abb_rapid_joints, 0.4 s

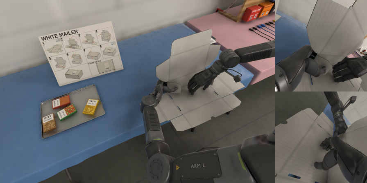R joints 69 28 -92 93 75 -42 -23, 437 16 777, 10 -1 -99, 9 100 0, 62, tips 15 9 124, 21 88 125, 4 84 125, -12 85 122, -28 87 109. L joints 25 39 -35 78 124 -39 -11, 507 139 815, -10 -94 -33, -99 12 -3, 27, tips 14 -24 124, 21 -67 125, 4 -66 125, -13 -63 121, -28 -104 102. Torso joints 283. Base. Camera 68 515 1454, 59 -22 -77, -41 -91 -6
T_ROB_R: MoveAbsJ [68.6,27.6,-91.9,93.5,75.4,-41.7,-22.5], vmax, fine, tool0;
T_ROB_R: g_MoveTo 61.8;
T_ROB_R: Set_thumb [14.9,9.3,124.3];
T_ROB_R: Set_index [21.0,88.4,124.8];
T_ROB_R: Set_middle [4.0,83.8,125.0];
T_ROB_R: Set_ring [-12.3,85.0,121.8];
T_ROB_R: Set_little [-28.1,87.4,108.7];
T_ROB_L: MoveAbsJ [25.3,38.6,-35.0,78.3,123.8,-38.9,-11.0], vmax, fine, tool0;
T_ROB_L: g_MoveTo 27.3;
T_ROB_L: Set_thumb [14.3,-24.2,123.6];
T_ROB_L: Set_index [20.9,-67.4,124.7];
T_ROB_L: Set_middle [4.0,-65.7,125.2];
T_ROB_L: Set_ring [-12.5,-63.2,121.5];
T_ROB_L: Set_little [-27.8,-104.0,101.9];
Set_torso [283.5];
Set_base [0.0,0.0,0.0];

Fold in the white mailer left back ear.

T_ROB_R: MoveAbsJ [68.1,27.6,-92.2,93.0,75.3,-41.3,-23.0], vmax, fine, tool0;
T_ROB_R: g_MoveTo 46.8;
T_ROB_R: Set_thumb [14.9,13.3,124.3];
T_ROB_R: Set_index [21.2,85.6,125.0];
T_ROB_R: Set_middle [4.0,84.0,125.0];
T_ROB_R: Set_ring [-12.3,85.2,121.8];
T_ROB_R: Set_little [-28.0,87.5,108.6];
T_ROB_L: MoveAbsJ [24.0,36.9,-34.2,78.3,125.1,-36.3,-9.1], vmax, fine, tool0;
T_ROB_L: g_MoveTo 14.0;
T_ROB_L: Set_thumb [15.4,-31.2,122.3];
T_ROB_L: Set_index [20.9,-59.4,123.6];
T_ROB_L: Set_middle [4.0,-60.1,124.5];
T_ROB_L: Set_ring [-12.5,-60.4,121.5];
T_ROB_L: Set_little [-27.7,-104.1,101.8];
